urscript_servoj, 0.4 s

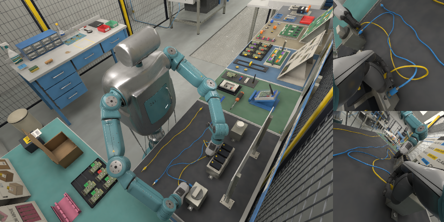R joints 54 41 -63 51 119 -74 -97, 485 -272 37, -3 21 -98, 3 98 20, 0, tips 18 39 106, 19 53 109, 6 45 62. L joints 65 5 -79 56 73 -71 -42, 488 25 36, -2 38 -93, 0 93 38, 0, tips 18 -40 106, 19 -54 108, 7 -45 62. Torso joints 410. Base. Camera 711 -500 1056, -49 46 -74, 77 62 -13
servoj([0.9473, 0.7094, -1.0979, 0.8815, 2.0761, -1.2849, -1.6988]) # right
rq_move(255) # right
set_thumb([0.018, 0.039, 0.106]) # right
set_index([0.019, 0.053, 0.109]) # right
set_middle([0.006, 0.045, 0.062]) # right
servoj([1.1431, 0.0941, -1.3746, 0.9764, 1.2788, -1.2359, -0.7372]) # left
rq_move(255) # left
set_thumb([0.018, -0.040, 0.106]) # left
set_index([0.019, -0.054, 0.108]) # left
set_middle([0.007, -0.045, 0.062]) # left
set_torso([0.410])
set_base([0.000, 0.000, 0.0000])

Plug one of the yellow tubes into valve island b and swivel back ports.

servoj([0.9459, 0.7105, -1.0973, 0.8839, 2.0763, -1.2845, -1.6999]) # right
rq_move(248) # right
set_thumb([0.017, 0.031, 0.106]) # right
set_index([0.018, 0.063, 0.107]) # right
set_middle([0.006, 0.044, 0.070]) # right
servoj([1.1416, 0.0972, -1.3754, 0.9846, 1.2790, -1.2381, -0.7345]) # left
rq_move(248) # left
set_thumb([0.017, -0.031, 0.106]) # left
set_index([0.017, -0.062, 0.107]) # left
set_middle([0.007, -0.043, 0.073]) # left
set_base([0.000, 0.000, -0.0003])
